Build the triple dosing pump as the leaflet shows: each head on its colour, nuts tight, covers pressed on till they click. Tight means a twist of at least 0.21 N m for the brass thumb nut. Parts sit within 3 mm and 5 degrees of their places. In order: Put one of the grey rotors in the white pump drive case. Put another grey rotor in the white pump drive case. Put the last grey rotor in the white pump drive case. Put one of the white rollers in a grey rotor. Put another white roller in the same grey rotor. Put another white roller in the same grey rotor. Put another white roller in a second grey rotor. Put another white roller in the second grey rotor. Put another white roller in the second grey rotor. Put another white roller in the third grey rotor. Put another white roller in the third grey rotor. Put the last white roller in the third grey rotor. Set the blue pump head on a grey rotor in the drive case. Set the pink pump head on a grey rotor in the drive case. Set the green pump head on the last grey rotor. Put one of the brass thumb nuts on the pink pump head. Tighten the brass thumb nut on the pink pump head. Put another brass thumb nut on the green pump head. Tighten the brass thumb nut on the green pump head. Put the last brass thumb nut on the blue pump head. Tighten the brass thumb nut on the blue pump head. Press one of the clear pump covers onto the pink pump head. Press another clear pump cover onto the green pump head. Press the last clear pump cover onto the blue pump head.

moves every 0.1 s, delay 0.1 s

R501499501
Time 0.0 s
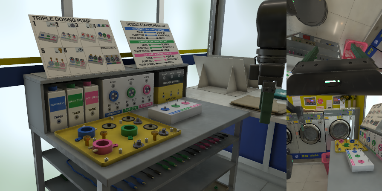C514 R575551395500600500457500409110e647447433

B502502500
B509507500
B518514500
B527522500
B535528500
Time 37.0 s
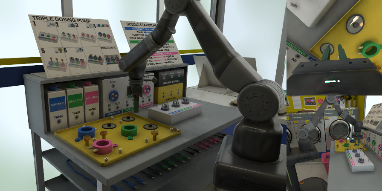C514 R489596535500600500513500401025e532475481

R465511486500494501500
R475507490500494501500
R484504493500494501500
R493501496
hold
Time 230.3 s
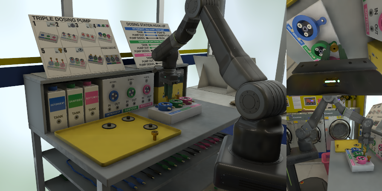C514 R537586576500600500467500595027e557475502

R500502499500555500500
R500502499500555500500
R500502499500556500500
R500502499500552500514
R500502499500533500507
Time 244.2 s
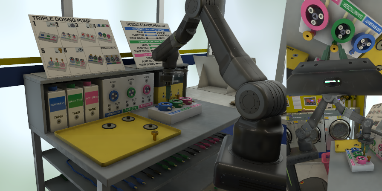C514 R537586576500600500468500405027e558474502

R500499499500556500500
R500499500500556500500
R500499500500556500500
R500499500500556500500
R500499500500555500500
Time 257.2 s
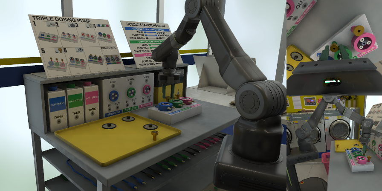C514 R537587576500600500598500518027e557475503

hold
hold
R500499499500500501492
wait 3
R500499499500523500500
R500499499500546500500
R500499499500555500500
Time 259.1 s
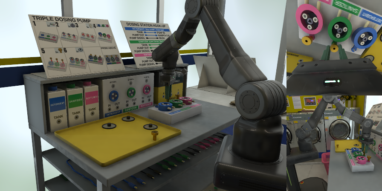C514 R537587576500600500451500413027e557475502

R500499500500555500500
R500499500500555500500
R500499500500556500500
R500498500500556500500
R500498500501555500500
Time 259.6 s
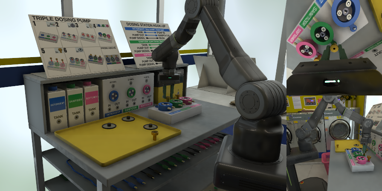C514 R537587575500600499400500507027e557475503

R500498500501555500500
R500498500500555500500
R501498500500556500500
R501498500500556500500
R501498500501556500500
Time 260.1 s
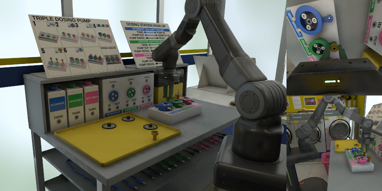C514 R537587576500600499444501583027e557475503

R500499499501553500500
R499499499501534500500
R500499499500513500500
hold
hold
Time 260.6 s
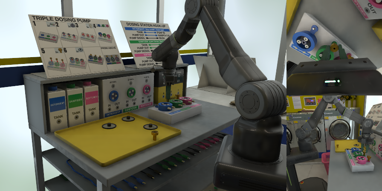C514 R537587576500600500501500600027e557475503

R500499499500501500515
R500499499500501500509
hold
hold
hold
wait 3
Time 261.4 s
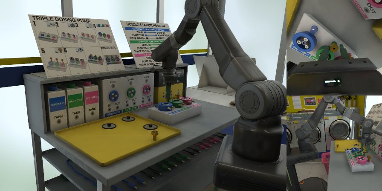C514 R537587576500600500502500600036e557475503

R501490498
R500481496500499500500
R498481488501494500500
R495488477501489500505
R492496464500484500500
R490502454500482500500
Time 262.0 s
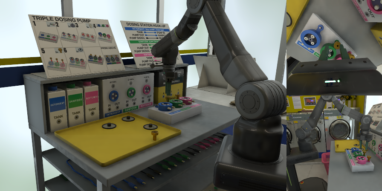C514 R536581571500600500493500600036e558470497

R488506449500481500500
R488506448500481500500
R488506448499481500500
R488506448499481500500
R488506448500481500500
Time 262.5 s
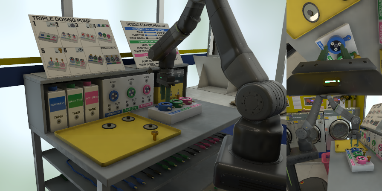C514 R529583545500600500460500592041e557461483

R488506448500481500500
R489506448500481500500
R489506448499481501500
R488506448499481501500
R488506448500481500500
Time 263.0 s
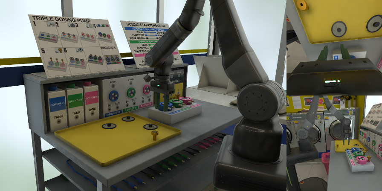C514 R522587515500600500428500569041e554455466

R488506448500481500500
R489506449499481500500
R490508453499481500500
R491509460499481500500
R493509471499481500500
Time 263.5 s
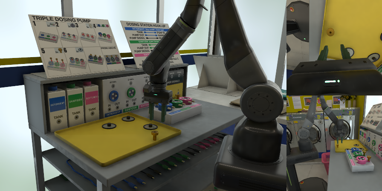C514 R516591491500600500410500543041e551454456

R496509483500483501500
R499506492500489501500
hold
hold
hold
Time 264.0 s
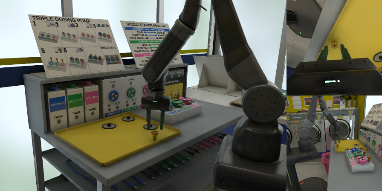C514 R514595482500600500402500520041e547455452

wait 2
R501500501
R501500502
hold
R500499500
hold
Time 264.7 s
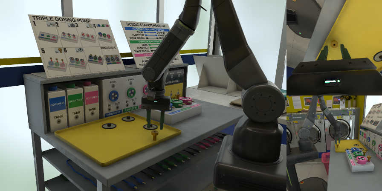C514 R514595483500600500402500520041e547455453

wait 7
R501506499
R501513498
R501515498
R501512499
R501506499
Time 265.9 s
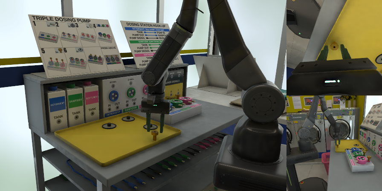C514 R514599483500600500402500520041e542458454

R501502500
hold
R501500500500500500473
hold
hold
hold
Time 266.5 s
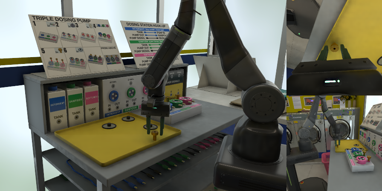C514 R514601483500600500402500520041e542458455

hold
hold
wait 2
R500490500
R501480501500499500500
R502475505500494500500
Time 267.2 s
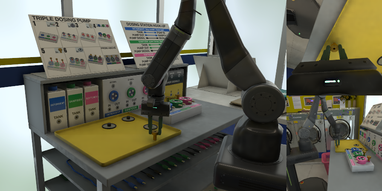C514 R514599483500600500402500520027e543457454

R502475510500488500500
R501479517500484500500
R502485523500482500500
R503491527500481500500
R504494528500481500500
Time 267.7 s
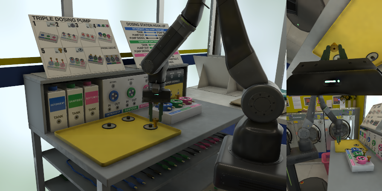C514 R515588490500600500400500498027e552453454

R503495528500481500500
R503495528501481500500
R503495527501481499500
R503494527501482500500
R503494528500482500500
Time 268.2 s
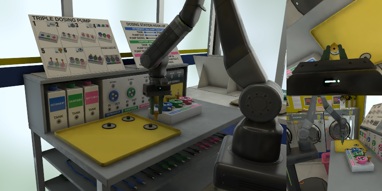C514 R516586505500600500407500463027e553454461

R504494528500481500500
R503495527500481500500
R503494527501481500500
R503494527501481500500
R503494527500481500500
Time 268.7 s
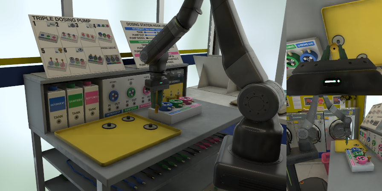C514 R518583521500600500428500431027e554457470

R503495527500481500500
R503495527501481500500
R503494527501482500500
R503493527500482500500
R503494527500481500500
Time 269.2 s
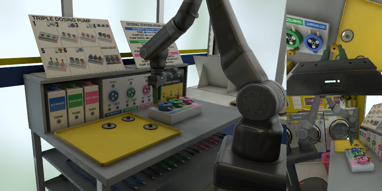C514 R519580535500600500453500412027e554459476

R504495527501481500500
R503494527501481500500
R503494527500481500500
R503494527500481500500
R503494526501481500500
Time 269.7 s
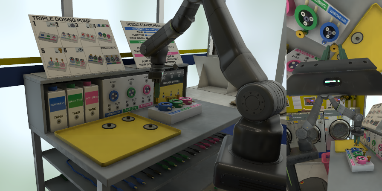C514 R520578550500600500487500401027e553463484

R503495521501482500500
R502496515500483500500
R501497508500489500500
hold
hold
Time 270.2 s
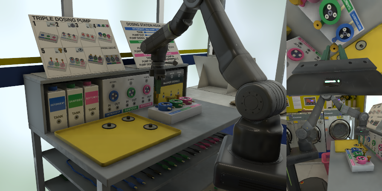C514 R521576560500600500517500401027e553467489

hold
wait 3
R500499497
hold
hold
R501499499
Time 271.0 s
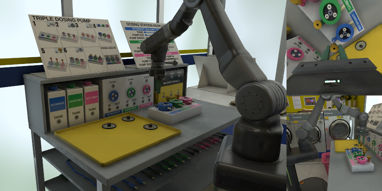C514 R521576560500600500517500401027e553467489

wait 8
R500505499
R500512500
R499516500
R500515499
R500512498
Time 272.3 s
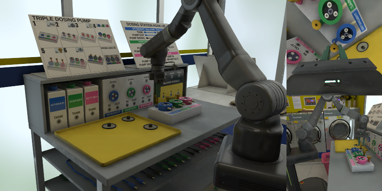C514 R521582560501600500517500401027e551469492

R500509499501499501500
R500507499
R501504499
R501503499
R501502499
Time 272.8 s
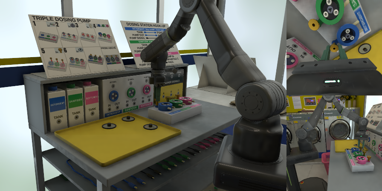C514 R521586560500600500518500402027e551470493

hold
hold
R500501499500523500500
R500501499500545500500
R500501499500554500500
R501501499500555500500
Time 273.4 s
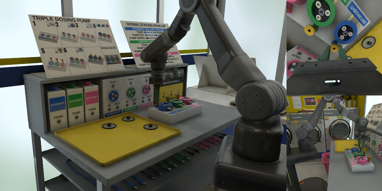C514 R521586560500600500477500403027e550471493

R501501499500556500500
R501501498500556500500
R500501498500555500500
R500501498500555500500
R500501498500555500500
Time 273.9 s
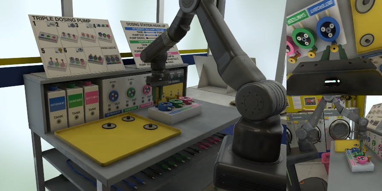C514 R521586561501600500409501459027e550471493

R500501498500556501500
R500501498500556501500
R500501498500555500500
R500501498500555501500
R500501498500555501500
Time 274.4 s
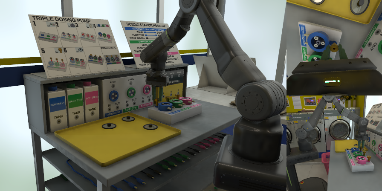C514 R521586561501600500417501555027e550471493

R499501498500556501500
R499501498500556501500
R499501498500555501500
R499501499500555501500
R499501499500556501500
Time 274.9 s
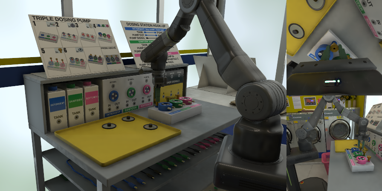C514 R521586560500600500503500600027e550471493

R499501499500552500514
R499501499500533500507
hold
hold
hold
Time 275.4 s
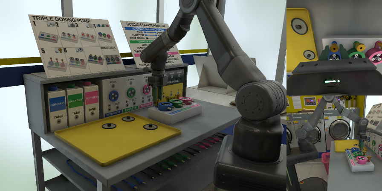C514 R521587560500600499566500575041e550471494

hold
hold
hold
R501499499500478500500
R501499499500455500500
R500499499500445500500
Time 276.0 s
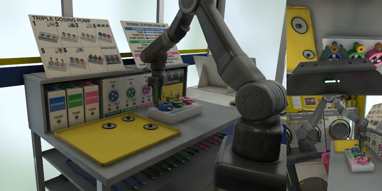C514 R521587560500600499557500582034e550471494

R500499498500444501500
R500499498500444501500
R501499499500445500500
R501499499501445500500
R500499499500444500500
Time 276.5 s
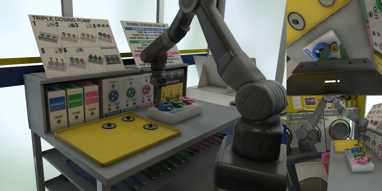C514 R521587560500600499450501587034e550471493

R500498499500444500500
R501499499500444500500
R501499499500445500500
R501499499500445500500
R500499499500444500500
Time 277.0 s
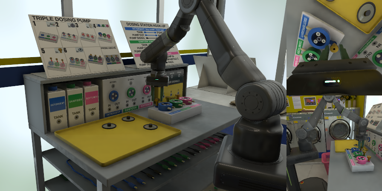C514 R521587560500600500400500502034e550471493

R500498498501444500500
R500498498501445500500
R501499499500445500500
R501499499500444500500
R501499499500444500500
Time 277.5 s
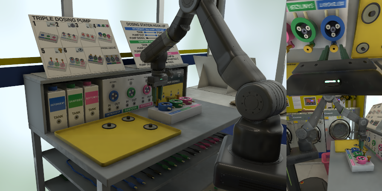C514 R521587560500600500438500422034e550471493

R500499499500444500500
R500499499500445500500
R500499499500445500500
R501498498501444500500
R501499499501444500500
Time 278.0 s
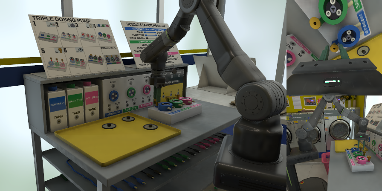C514 R521587560500600500535500406034e550471493

R500499499500444500500
R500499499500445500500
R500498499500445500500
R501498498500444500500
R501499499500448500500
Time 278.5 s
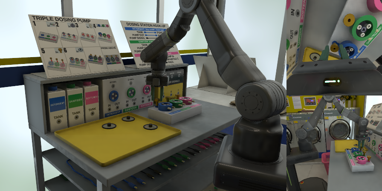C514 R521586560500600500600500492034e550471493

R500499499501467501500
R500499499
R501499498500498500500
R501499499500500500480
hold
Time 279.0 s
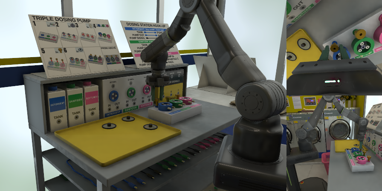C514 R521586560500600500595500532034e551471493

hold
hold
hold
hold
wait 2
R500499498500523500500
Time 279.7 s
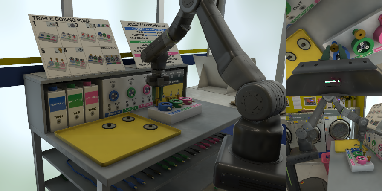C514 R521586560499600500595500532027e551471493

R500499498500546500500
R500499498500555500500
R500499498500556500500
R500499498499556500500
R500499498499556500500
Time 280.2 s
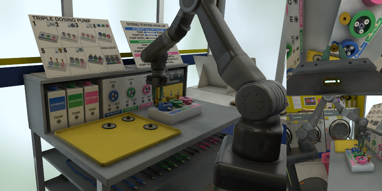C514 R521586560500600501587500451027e551470493

R500499498500556500500
R500499499500556500500
R500499499500556500500
R500499499500556500500
R499500499500556501500
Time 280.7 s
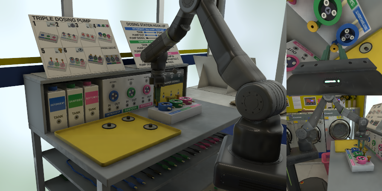C514 R521586560500600500492500400027e550471493

R499500499500556501500
R499500499500556500500
R500500499500556500500
R500500499500556501500
R500500499500556501500
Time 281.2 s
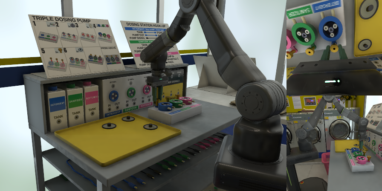C514 R521586560501600500416501446027e550471493

R500500499500556500500
R500500499500556500500
R500500499500555501500
R500500499500555500500
R500500499500556500500
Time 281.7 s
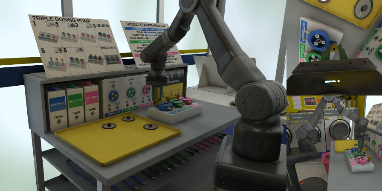C514 R521586560501600499410501544027e550471493

R500500499501556500500
R500500499501556500500
R500500499500556500500
R500500499500556500500
R500500499501555500500
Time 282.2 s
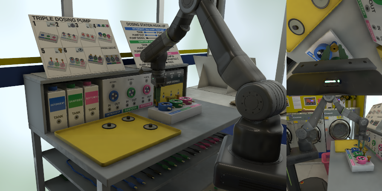C514 R521586560500600499503501600027e550471493

R500500499500555500500
R500500499500552500514
R500500498501533500507
R500500498501512500500
R500500498500502500500
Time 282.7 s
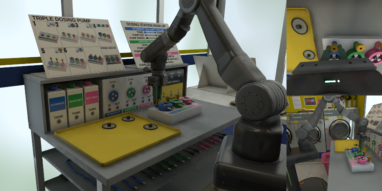C514 R521587560500600500567500575028e550471493

hold
hold
R501498499
hold
hold
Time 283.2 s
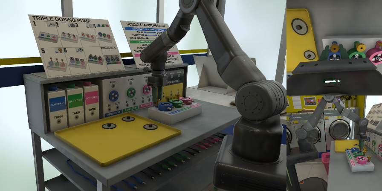C514 R521587560500600499567500575034e550471493

hold
R501499499500477500500
R501499499500454500500
R500499499500445500500
R500499499500445501500
R500499499500445501500
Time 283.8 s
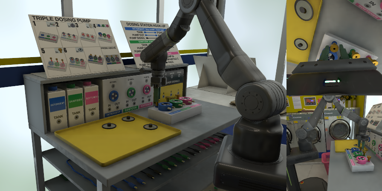C514 R521587560500600499520501598034e550471493

R501499499500444500500
R501499499501444500500
R500499499501444500500
R500499498500445500500
R500499498500445500500
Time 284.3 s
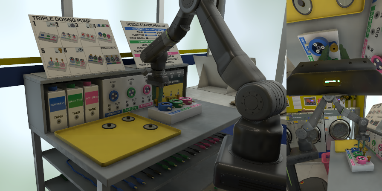C514 R521587561500600500426500567034e550471493

R501500499500444500500
R501499499500444500500
R501499499500445500500
R500499499500445500500
R500499499500444500500
